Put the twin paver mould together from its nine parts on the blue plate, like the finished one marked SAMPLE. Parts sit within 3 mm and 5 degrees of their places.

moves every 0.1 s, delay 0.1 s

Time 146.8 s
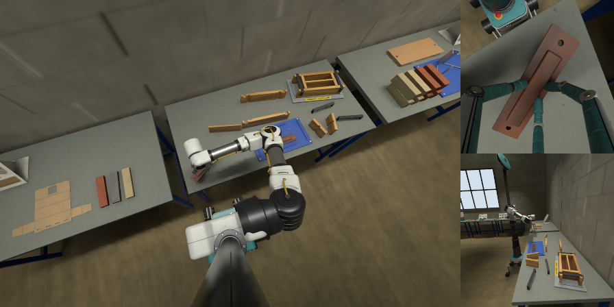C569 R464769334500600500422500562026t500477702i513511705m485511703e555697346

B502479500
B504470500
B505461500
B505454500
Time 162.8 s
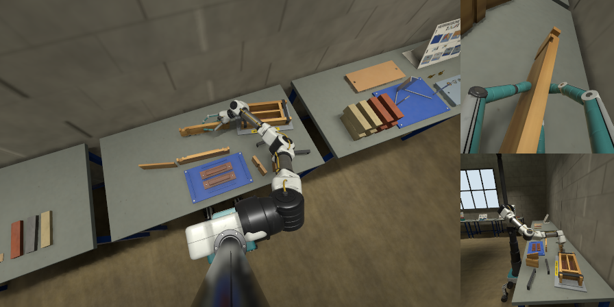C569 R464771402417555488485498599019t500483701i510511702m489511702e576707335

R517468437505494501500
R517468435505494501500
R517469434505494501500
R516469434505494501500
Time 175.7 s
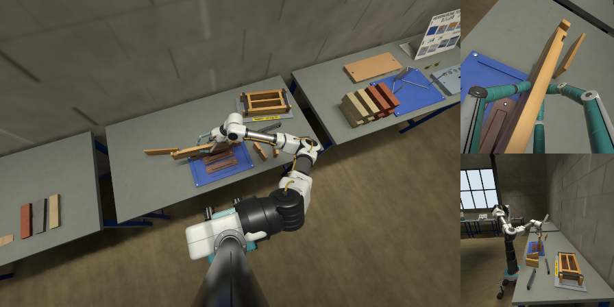C568 R464749358431571484476499597017t500482701i509510702m490510702e598700332

R505500503
hold
hold
hold
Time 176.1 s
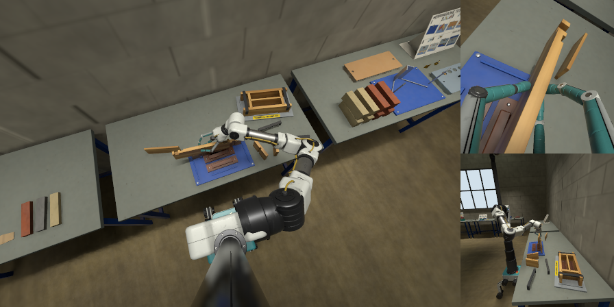C569 R464750357431570483476499597017t500482701i509510702m490510702e597700330

hold
hold
hold
hold
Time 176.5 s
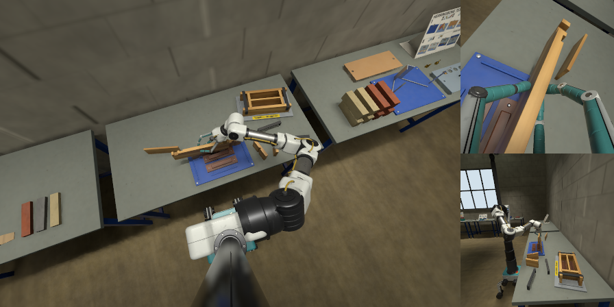C569 R463750357431570483476499597017t500482701i509510702m490510702e596700330

hold
hold
R506493495499499500500
R513490491497499500500
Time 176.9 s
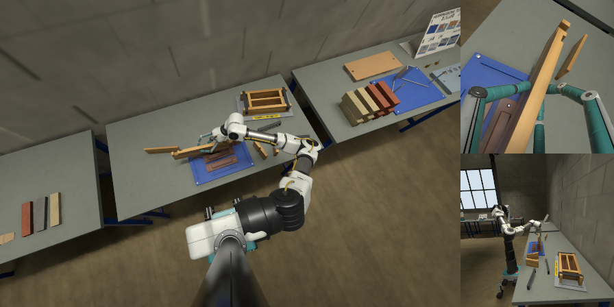C569 R464750356431570483476500597017t500482701i509510702m490510702e597700330

R528497484495498499500
R540509477492496498500
R550520472490495498500
R553525470490495498500
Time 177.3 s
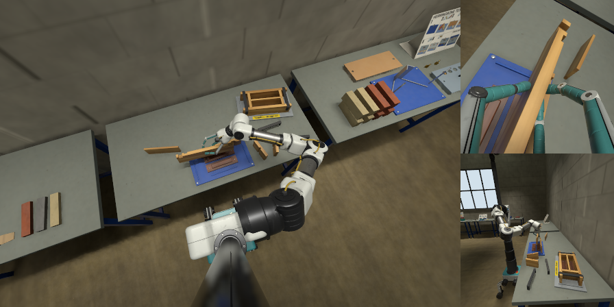C569 R474751350432570476473507596017t500482701i509510702m490510702e605697326

R553529470490495498500
R550530471490495498500
R540530477492496498500
R528527483494497498500
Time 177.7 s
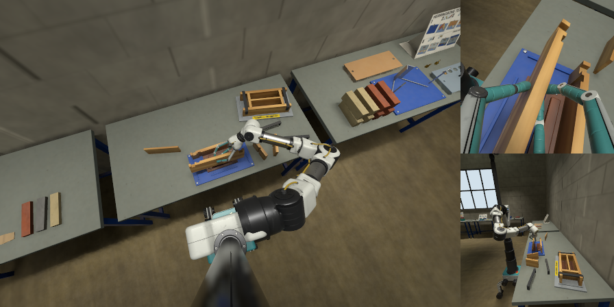C569 R490761341435568465468517593017t500483701i509510702m490510702e614694319

R515518490
hold
R502503497
hold
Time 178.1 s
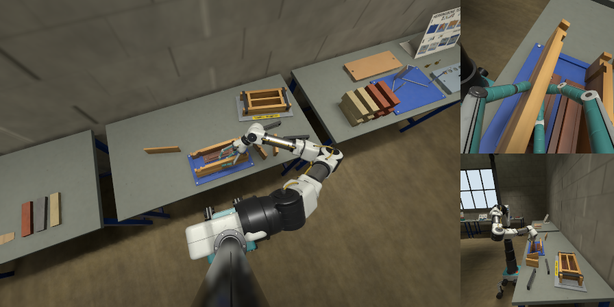C569 R494766339436567463467520592017t500483701i509510702m490510702e615695317

hold
hold
R499503497501500500500
R499507496502501500500
R499508495
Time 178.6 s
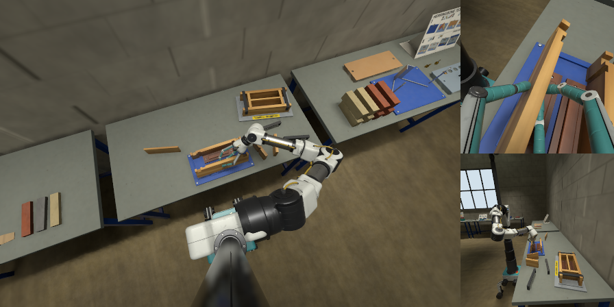C569 R494767338436568463467520592017t500483701i509510702m490510702e615695317

hold
hold
R499499499
hold
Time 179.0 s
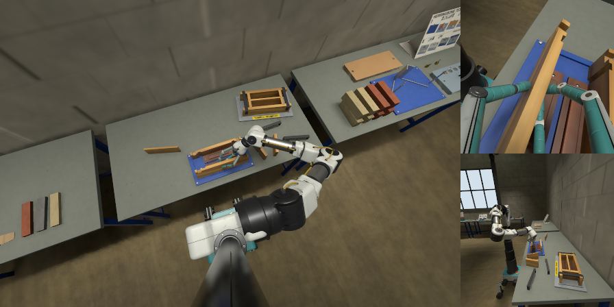C569 R494769338436568464468518593017t500483701i509510702m490510702e615695316

hold
R499500499500500499500
R499503499
R500504499501499499500
R500504500
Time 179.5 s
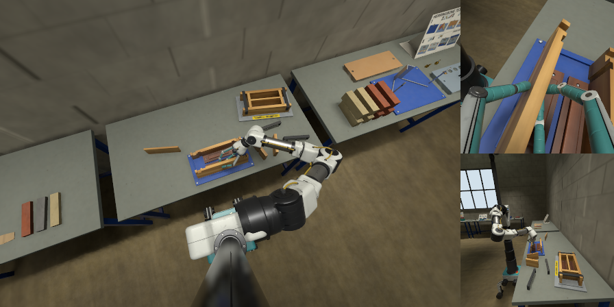C569 R494770338437569464468519593017t500483701i509510702m490510702e615696317

R501502501
R501500502
R501499502
R501498501502500500500
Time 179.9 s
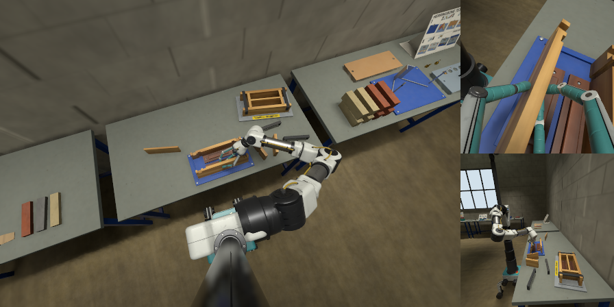C569 R495771339437569464467518593017t500483701i509510702m490510702e614696317

R501498497506501501500
R502499492511501502500
R502500489514500503500
R502500487515500504500
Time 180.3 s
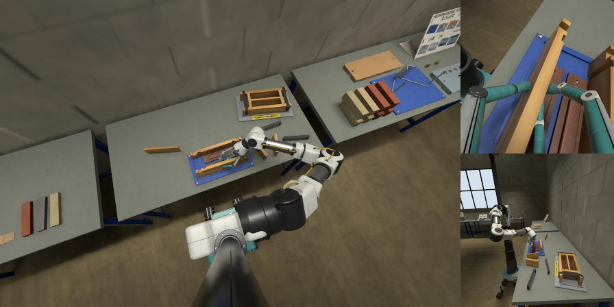C569 R495772338436571471467509594017t500483701i509510702m490510702e618695314

R501500488512500503500
R501500490508500503500
R501500493
R500500495
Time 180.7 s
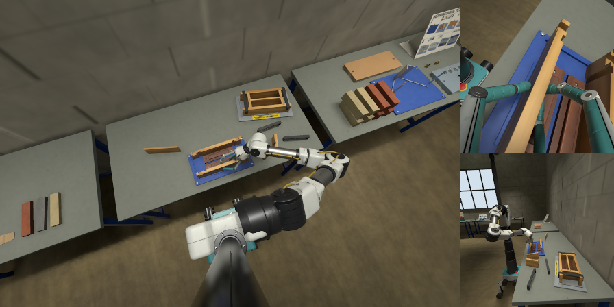C569 R495772336434572479467498594017t500483701i509510702m490510702e621694310

R500502497
R499502498
R499502499
hold
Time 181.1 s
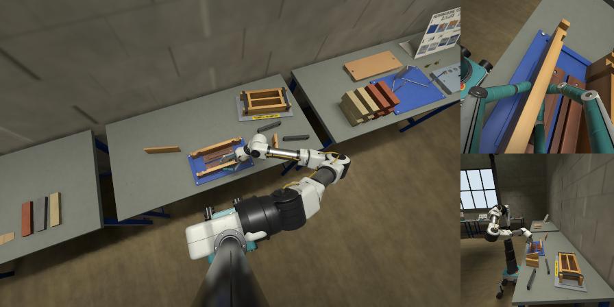C569 R495773336433571479467497594017t500483701i509510702m491511702e621694310

hold
hold
Rt500492499i509505500m491505500
Rt500494498i508504499m492505499
Rt500495497i507504498m493504498
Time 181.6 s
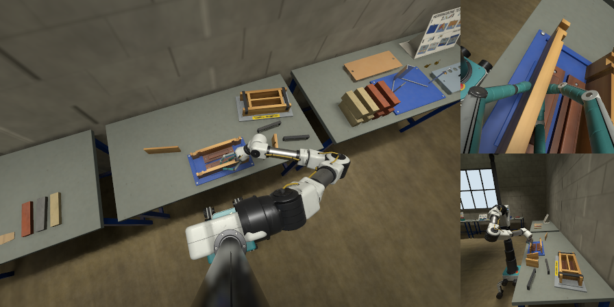C569 R495773336433571479467497594025t500480700i514512702m487513701e621694310

Rt500489500i509506500m490506500
R499499498t500487501i512508501m488507501
Rt500492502i511504501m490504501
Rt500499500i506500499m494500499
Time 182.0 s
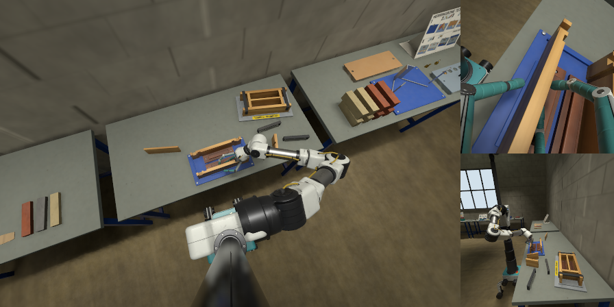C569 R495773336433571479467497594053t500466700i526521701m474520701e621694310

Rt500502500i503498499m497498499
Rt500502500i501498499m498498499
R499499499i501499499
Rt500501499
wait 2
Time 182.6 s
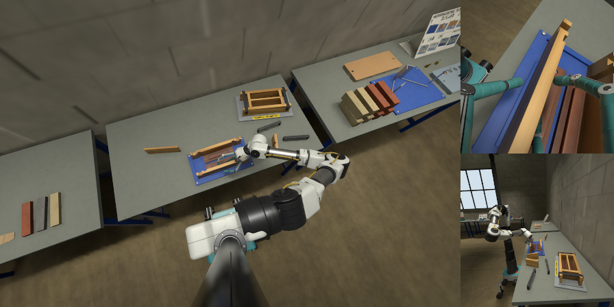C569 R495773336433571479467497594055t500469699i531518700m470518700e621694310

hold
R499486499t500501501i498498500m503498500
R500472500500500499500t500502500i496497499m504497499
R506457506501500498500t500511497i486492496m515491496
R514452514501500495500t500500499i498499500m502499500
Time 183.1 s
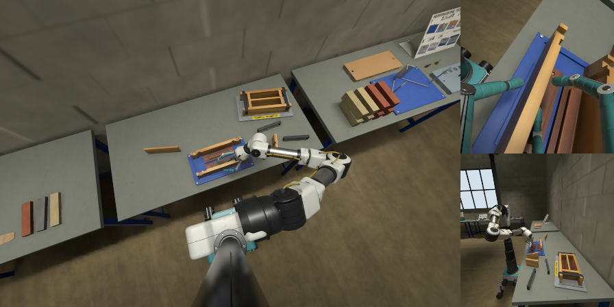C569 R496767336434572479467497594042t500473699i525514698m476514698e622691311

R527461527503499492500t500496501
R538477538504499489500t500494502i505503502
R545490546504499487500e505477507
R549497550504499486500
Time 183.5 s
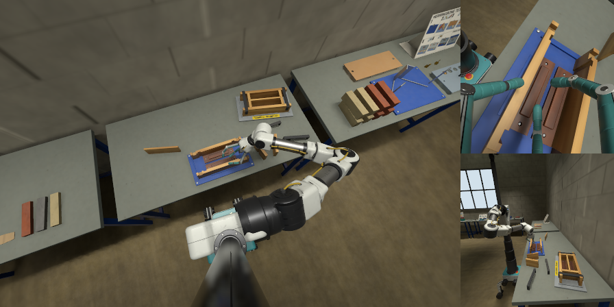C569 R507758347441579481466497594047t500469699i526515699m474515700e625683312

R550498551505499485500
R550499551505499485500
R550500551505499485500
R550500551505499485500
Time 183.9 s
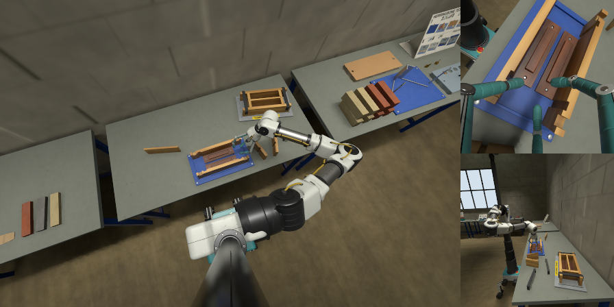C569 R524759364455588485465498594047t500470700i526515699m474515700e624680315

R550500551505499485500
R549500551506499485500
R550500551506499485500
R550501551506499484500
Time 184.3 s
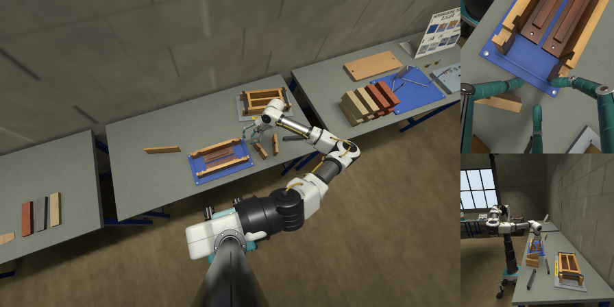C569 R540760380469594489464499593047t500470700i526515699m474515700e622679318

R550501551506499484500e487499516
R549501551506499484500
R550500551506499485500
R548500549506499485500
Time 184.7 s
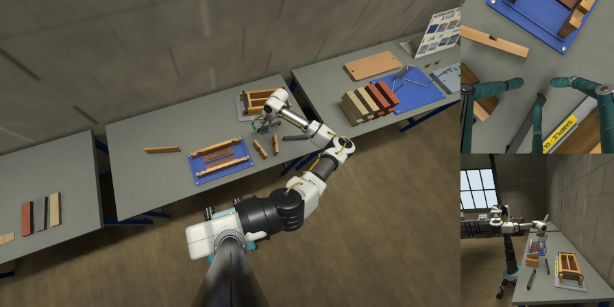C569 R557761397485599495462499593047t500470700i526515699m474515700e617679323

R545501545506499486500
R538501538505499488500
R526500526
R514499513502500495500
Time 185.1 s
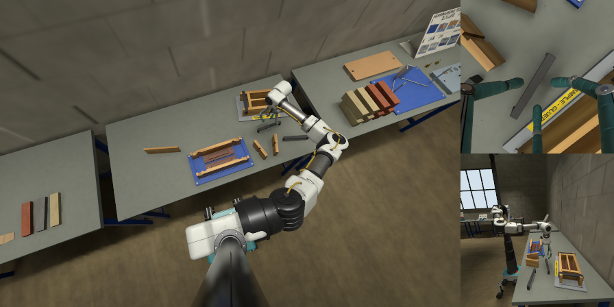C569 R571762411497600499461500592047t500470700i526515699m474515700e612680328

R505498504
hold
hold
hold
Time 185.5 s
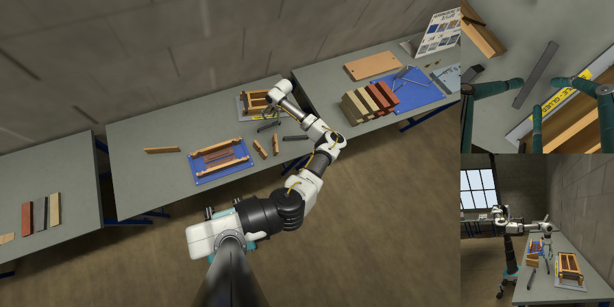C569 R573762412500600500461500592047t500470700i526515699m474515700e612680328

hold
hold
R499498498
hold
R499498498
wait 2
R500510499
R502522499501501500500
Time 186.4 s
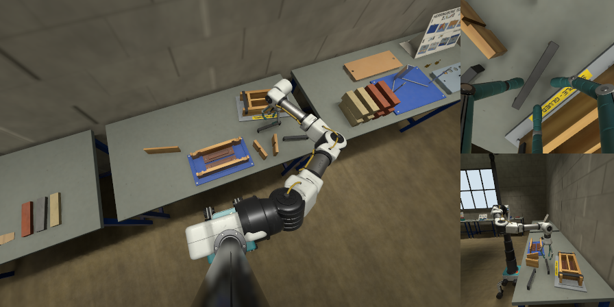C569 R573762412500600500462500592047t500470700i526515699m474515700e612680328

R502535499501502500500
R502540499
R501540498
R501535498500501500500e491512502
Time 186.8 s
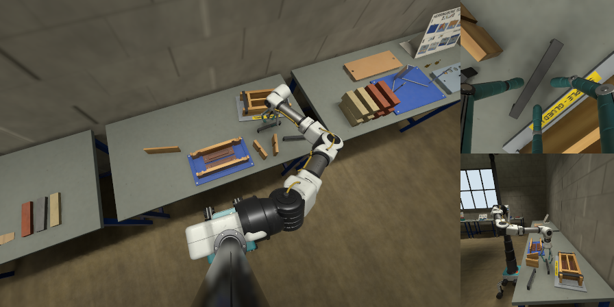C569 R574774412500600501463499593047t500470700i526515699m474515700e610685328

R500523498
hold
R500503499
hold
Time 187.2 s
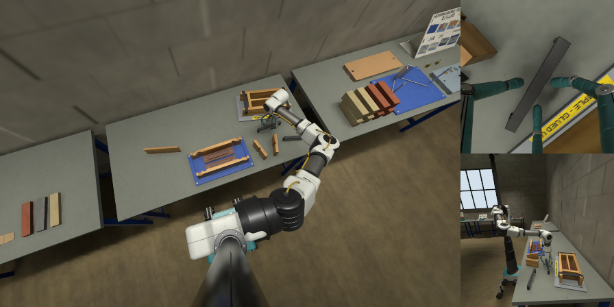C569 R574780412500600500464500593047t500470700i526515699m474515700e609686328

R499499499
hold
Rt500510500i490494500m510494500
Rt500508502i493496502m507495502
Rt500508501i493496502m508495501
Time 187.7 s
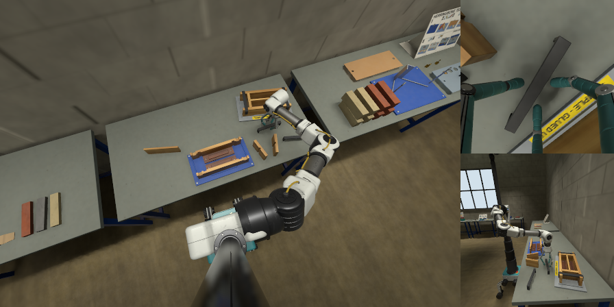C569 R574781412500600500464499593036t500476700i521512700m479512700e608686328

Rt500510500i491495501m509495500
Rt500512499i489494499m511494499
Rt500512498i489493498m511493498
Rt500515497i489491497m510491498
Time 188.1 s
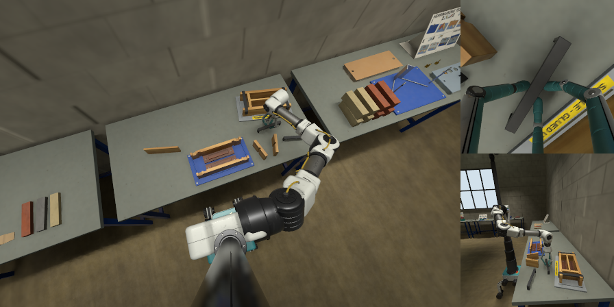C569 R574781412500600500464499593020t500481702i512510701m488509701e608686329

Rt500517495i494491498m506491498
Rt500518494i498492499m502492499
Ri501493499m500492499
Rt500518494i501492499m499492499
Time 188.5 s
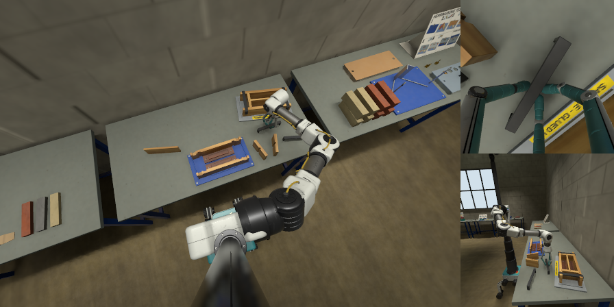C569 R574780412500600500464499593017t500482701i509510702m491510702e608686329

hold
hold
R499486499
R499472498
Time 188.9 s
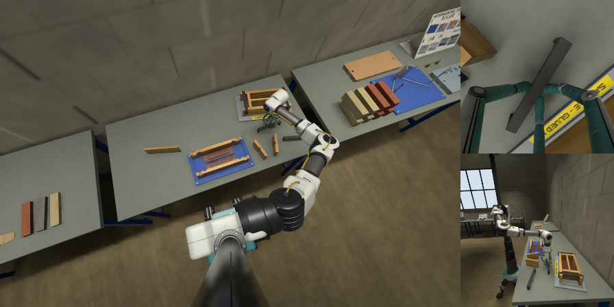C569 R574780412500600500464499593017t500483701i510510702m490510702e609686329

R498452498501499500500
R495439495500498500500
R483435488500494500500
R470441481500489500500
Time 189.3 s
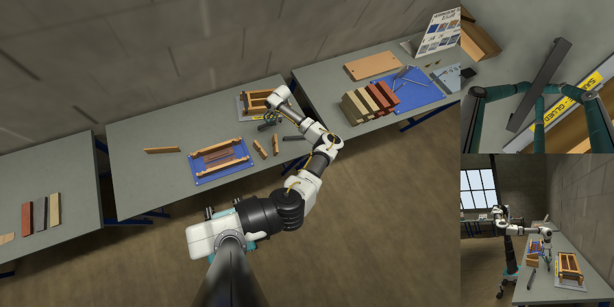C569 R573767412500600501462499593018t500483701i510510702m490510702e612681327

R455457472500484500500
R446473465500480499500e499495503
R440485461499478500500e494500506
R437492460499477500500e491504507
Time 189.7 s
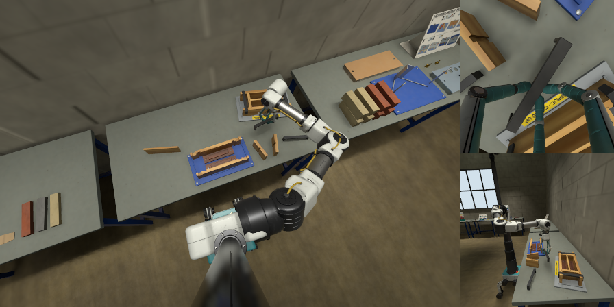C569 R559754404500600501447499585018t500483701i510510702m490510702e613678328

R436494460499477500500e487507509
R436495460500477500500e484509510
R436496459500477500500e481510512
R436496459499477500500e478511513
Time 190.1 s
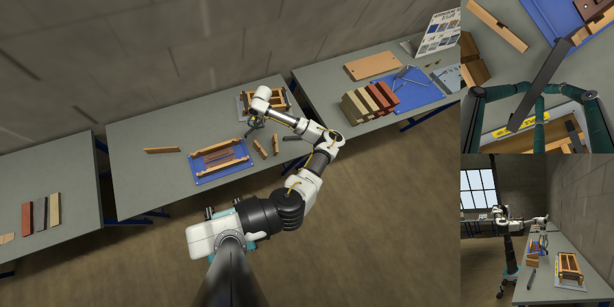C569 R540753392500600501428499569018t500483701i510510702m490510702e608681331

R436496459499477500500e474511515
R436496460499477500500e471511516
R436496460500477500500
R436496459500477500500
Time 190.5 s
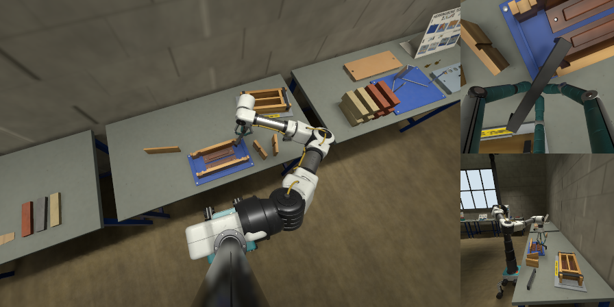C569 R520753379500600501413500549018t500483701i510510702m490510702e599685336

R436495459500476500500
R436495459500476500500
R437495460500477500500
R437496460500477501500
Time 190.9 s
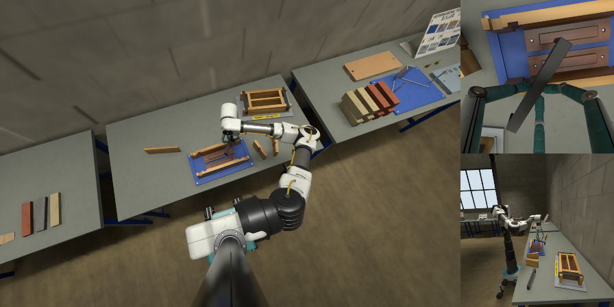C569 R500752367500600501403500525018t500483701i510510702m490510702e585689342

R437496459500477500500
R436496459500477500500
R436496460500477500500e443503512
R436496460500477500500
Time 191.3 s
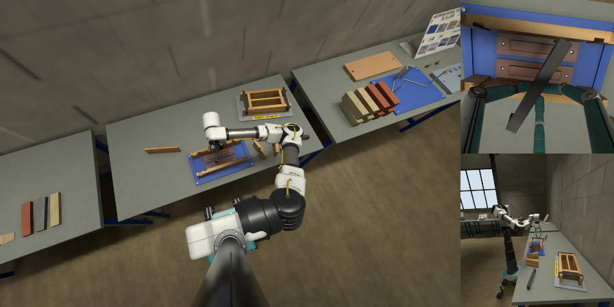C569 R480752355500600501400500500018t500483701i510510702m490510702e568692346

R437497460500477501500
R440499461500478501500
R451504468500482501500
R464509476500486500500
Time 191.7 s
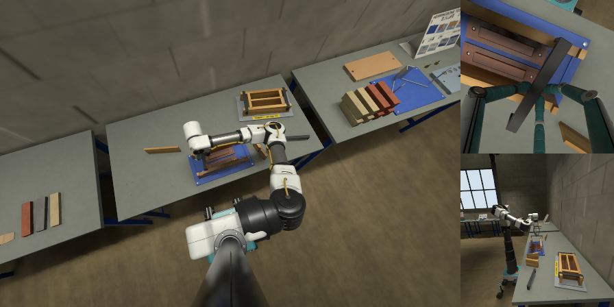C569 R461752343500600500403500475018t500483701i510510702m490510702e550693348

R479509485
hold
hold
hold
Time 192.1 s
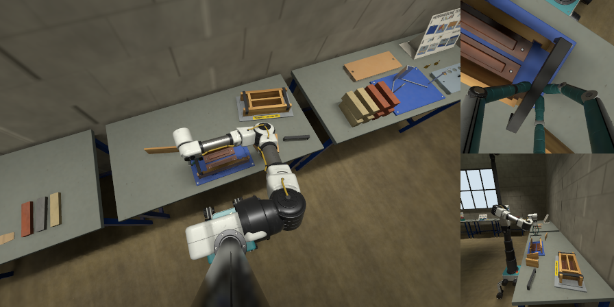C569 R455754339500600500406500466018t500483701i510510702m490511702e545694347

hold
R502501499499500502500
R504504499499500504500
R504504499
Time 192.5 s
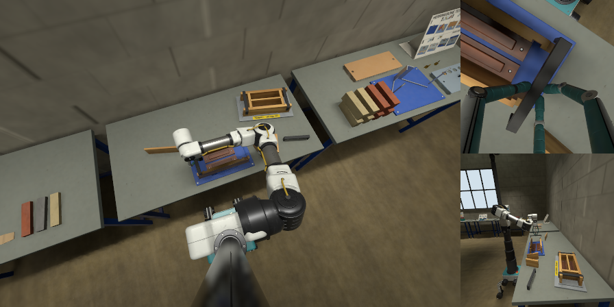C569 R455755339499600500406499466018t500483701i510510702m490511702e547694347

hold
hold
R499499498
hold
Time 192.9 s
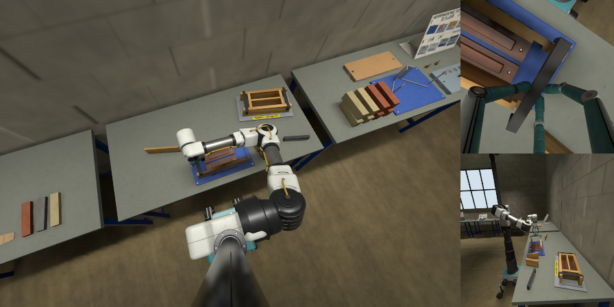C569 R456756339496600499406496466018t500483701i510510702m490510702e549695347

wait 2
R498501499
R498505499
R498509498
R499512498
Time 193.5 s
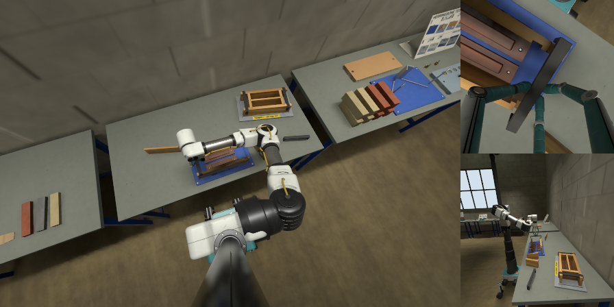C569 R455757339496600499406496466018t500483701i510510702m490510702e548696346

R499514498
R499514499
R499513499
R499511499500500500500
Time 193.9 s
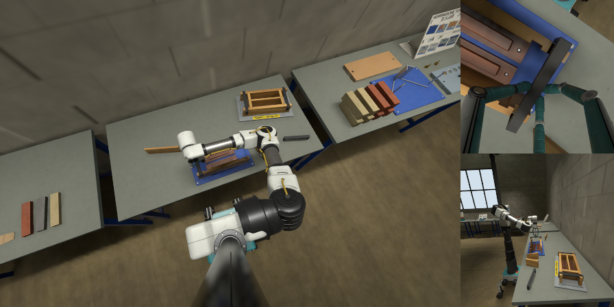C569 R455762338496600499406496466018t500483701i510510702m490510702e549698345

R500509498
R500508498
R500507499
R499507499
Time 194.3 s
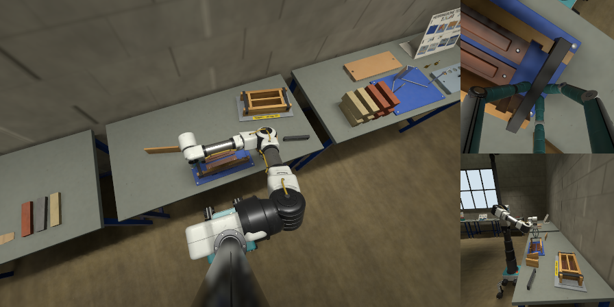C569 R455766338496600499406496466018t500483701i510510702m490510702e549700345

R499506499
R499505499
R499503499
hold
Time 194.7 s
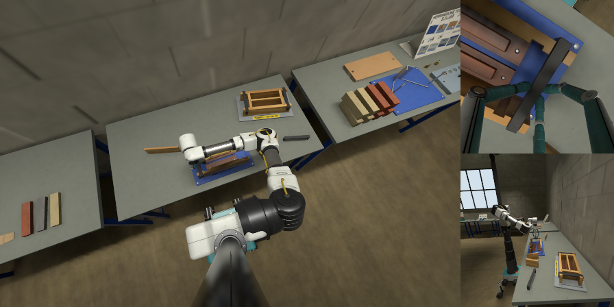C569 R455768339496600499406496466018t500483701i510510702m490510702e549701344

hold
Rt500490499i510506500m490506500
Rt500493498i509505499m491505499
Rt500493498i508505499m492505499
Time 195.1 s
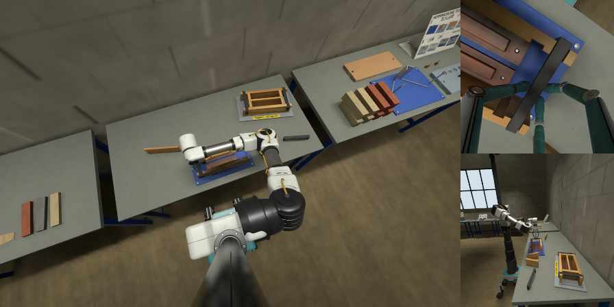C569 R455769339496600499406496466032t500477700i517514701m483514702e549701344

R500500498t500489500i510504499m491504499
Rt500491500i511503499m489503499
Rt500495500i510502499m490502499
Rt500501500
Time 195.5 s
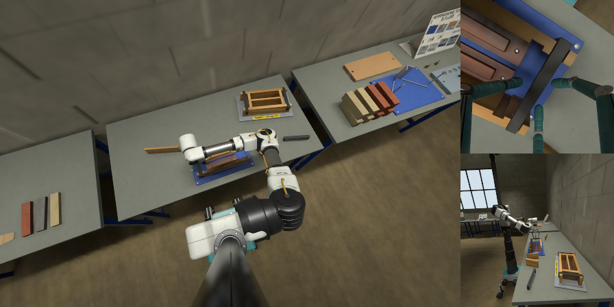C569 R455769339496600499406496466054t500467699i528518700m472518700e549701344

hold
hold
R499486499i499499500m501499500
R502473500500501500500t500506499i491494498m509494498
R514461504500505500500t500501500i498498500m502498500
